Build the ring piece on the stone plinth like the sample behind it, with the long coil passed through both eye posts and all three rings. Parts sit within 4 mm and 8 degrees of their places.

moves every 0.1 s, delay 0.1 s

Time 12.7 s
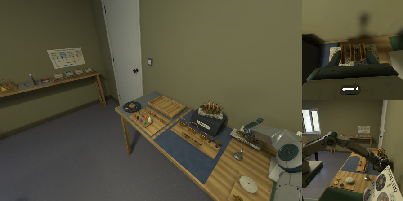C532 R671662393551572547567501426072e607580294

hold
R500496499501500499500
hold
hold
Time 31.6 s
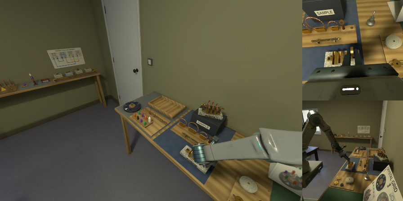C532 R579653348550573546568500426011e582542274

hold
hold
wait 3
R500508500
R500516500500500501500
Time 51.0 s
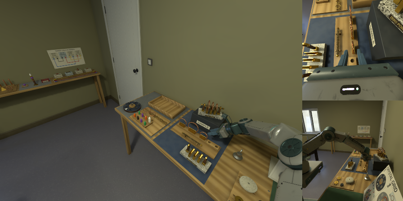C532 R601657394453574548573501569028e602571292

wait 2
R498504502
R496509505500500500495
R493515508501500501500
R491516509
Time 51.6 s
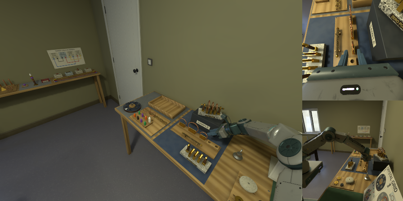C532 R600659395453574548573502569023e602572294

R491515507
R493511507
R495509506
R496508505
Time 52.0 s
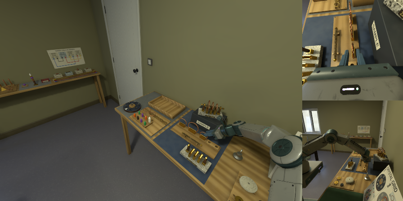C532 R597665398452573549572502569023e602577296

hold
hold
R500500500
R500500500500500500477
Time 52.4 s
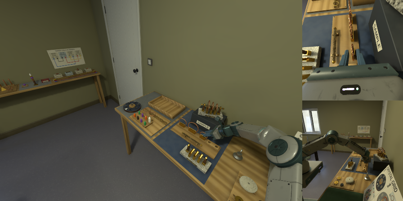C532 R596667399452573549573502569023e602578298

hold
hold
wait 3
R500492500
R500482499500501500500
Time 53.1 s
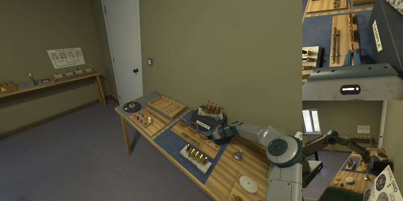C532 R596667399452573549573502569006e602578298

R498469498500502500500
R496463495500504500500
R491465488500509499500
R485473480499514499500
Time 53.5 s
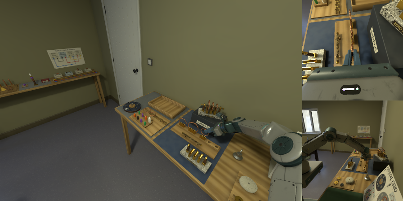C532 R595656398454573550575502566006e599571295

R481480475499518499500
R481486474499520500500
R482489473499520500500
R482489473499520500500
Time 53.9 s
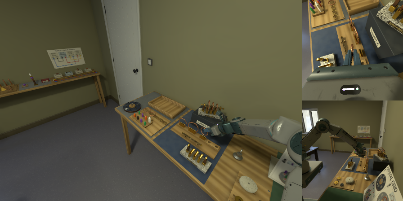C532 R588648389468574559588501547006e591553284

R482489474499520499500
R483491475499519499500
R485492476498519500500
R486493476498520500500
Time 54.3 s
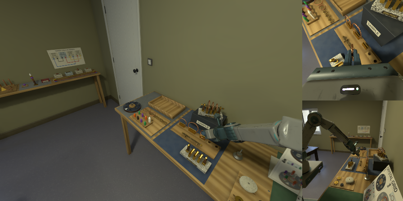C532 R581643378486575564598501521006e581542274

R486494477499520500500
R487496478499520500500
R489497480499519500500
R489496481499519500500
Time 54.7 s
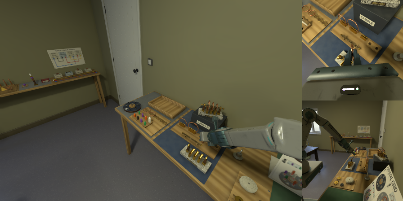C532 R576641369504576564600501492006e568535267

R490497480499519500500
R492499480499520500500e475495491
R492500480498520500500e483496493
R491501481498520501500
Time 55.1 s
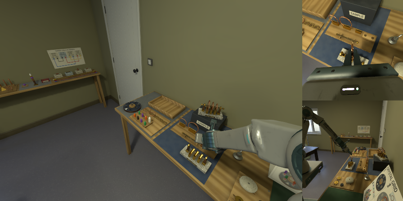C532 R572640361521577560594501466006e554531264

R491501481499520501500
R492502482499519501500
R493501483499518500500
R494501485499516501500
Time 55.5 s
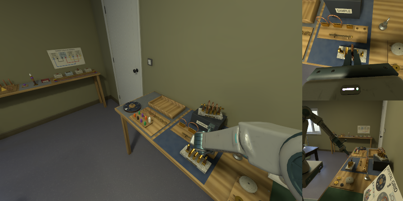C532 R568640353536579550581501441006e550530262

R495501489499512501500
R497501493499509500500
R499500496
R500500498500502500500
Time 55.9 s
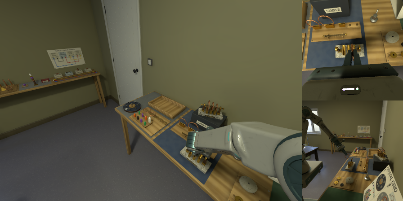C532 R566641348544580542568501427006e549531262

hold
R500500500
hold
hold
hold
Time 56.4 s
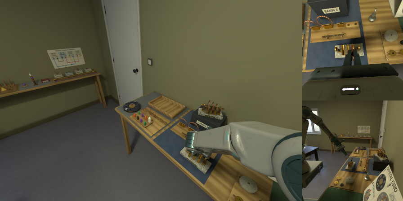C532 R566641347545580541567501426006e548531262

R504503504
R509507508
R514512512
R515515514
R512518511
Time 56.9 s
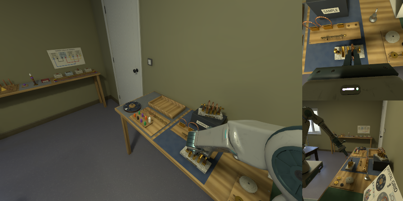C532 R569643350545580541567501426006e549532266

R507519506
R503518502
R500516501
R499515500
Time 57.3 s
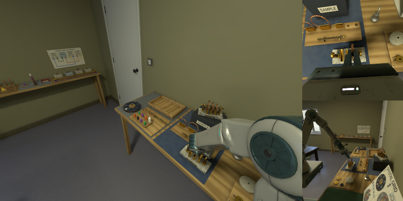C532 R573651353545580541567501426006e550535273

R500513500
R500512499
R500510500
R500506500
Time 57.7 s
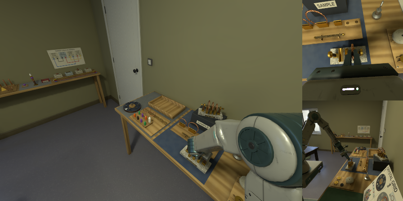C532 R573657353545580541567501426006e549538278

R500502500
hold
hold
R500500500500499500510
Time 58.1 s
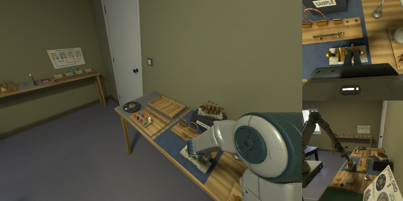C532 R573658353545580541567501426006e549539279

R500500500500499500509
R500500500500500500500
hold
hold
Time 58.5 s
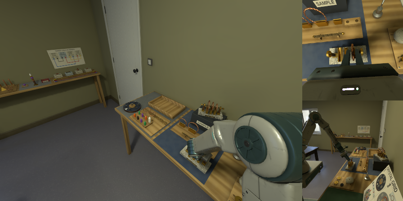C532 R573658353545579541567501426015e549539279

hold
R498492497
R495484496
R491473497500497500500
R490468502500494500504
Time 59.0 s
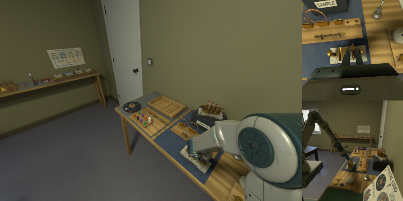C532 R572655353544579541567501426015e549537276

R493473514500489500500
R497484526500484500500
R500493534500481500500
R500496535500480500505
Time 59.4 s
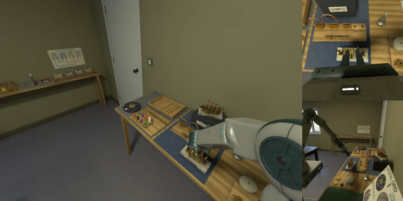C532 R569645358538580547577501437019e550534270

R500496535500480500500
R500496535500480500500
R500498535500481500500
R500499535500481500503
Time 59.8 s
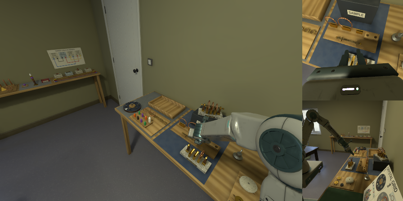C532 R569644372523580556592501461024e556536275

R500501535500480500500
R501502534500480500500
R500503533501480500500
R499504534501480500500
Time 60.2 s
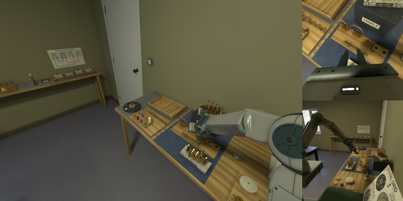C532 R568644386507580560599501487027e571543281

R499505534500479500500
R500506534500480500503
R500507533500480500500
R498507533500480500500
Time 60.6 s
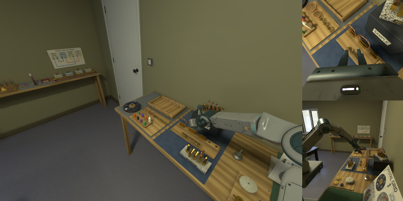C532 R568645400490580559599501515028e593559288

R499507533500480500500
R499507533500480500500
R498508532501480500500
R499509532501480500500
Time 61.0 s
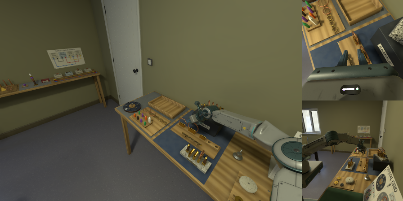C532 R568648414474580554591502541030e604582298

R500508530500482500500
R500507526500484500500
R499504519501488500500
R500503513501493500500
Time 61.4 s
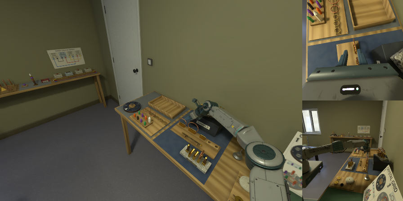C532 R568652425460580545577502564030e597602311

R501501506501497499500
hold
R501499500500500500500
hold
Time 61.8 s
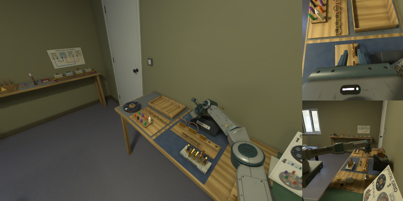C532 R568653429458580543573501569030e591606315

hold
hold
hold
R498505502500500500497
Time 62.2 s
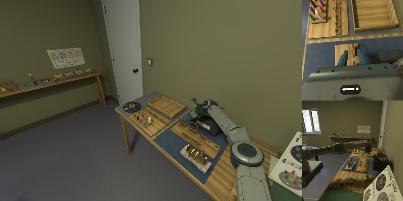C532 R568653429457580543573502569030e591607315

R496510503500500500493
R494515505500500501500
R494516506
R494515506
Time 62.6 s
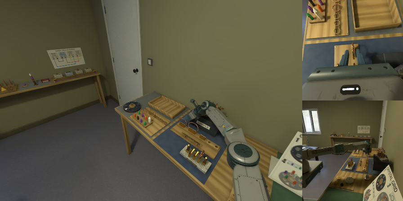C532 R566657430457579543573502569023e589609317

R494513506
R495509505
R496508504
hold
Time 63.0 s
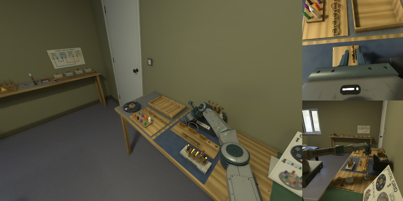C532 R564662433456579543573503569023e584613319

R499501501
hold
R500500500500500500477
hold
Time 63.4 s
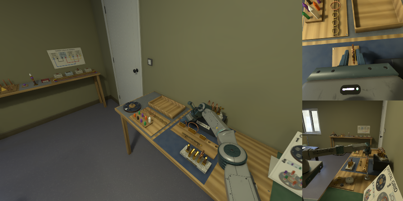C532 R563663433457579543573503569023e582615320

hold
hold
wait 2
R500491500
R500481500
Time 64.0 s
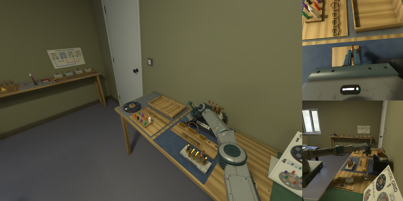C532 R563663433457579543573503569006e582615320

R500469498500502500500
R500463495500504500500
R501465488499509499500
R501472482498514499500
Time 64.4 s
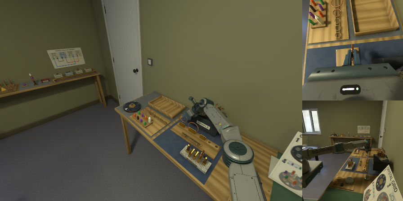C532 R563650432459579545575502566006e584608318

R500479477498517499500
R500483475498519499500
R500486473498520499500e509449474
R500486473497520499500
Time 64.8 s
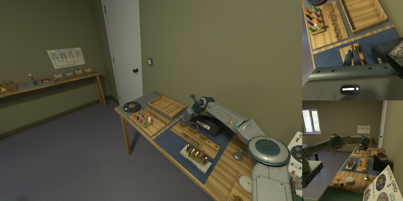C532 R563642423472581551589502545006e596590308

R501486473497519499500
R500486473497519499500
R501487472497520499500
R500487471497521499500
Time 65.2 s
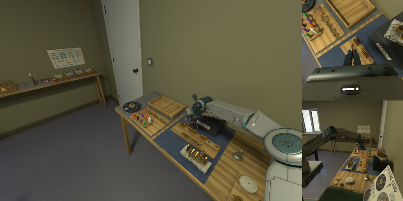C532 R564636412488584553598502519006e594571298

R500490469498520500500
R499491468499520500500
R500494466499520500500
R499495465500520500500
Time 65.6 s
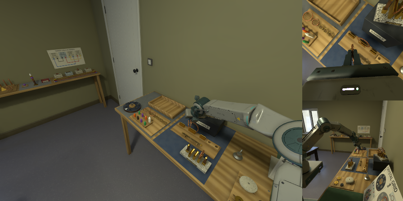C532 R563632399504585553600502490006e585555289

R499498463500520500500
R498499461501520500500
R498502459501520499500
R499504458502520499500
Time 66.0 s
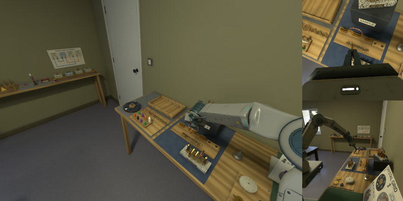C532 R563632384519584550593502463006e574543279

R498507457502520498500
R498509455503520498500
R498511456503519497500
R498511459503517497500
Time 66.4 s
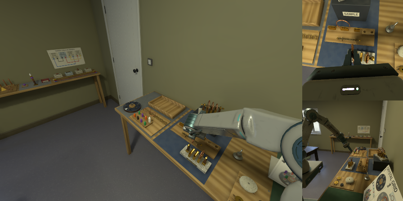C532 R563635366534582546579501439006e563535271

R499509469502513498500
R499507478501509499500
R500504488500505500500
hold
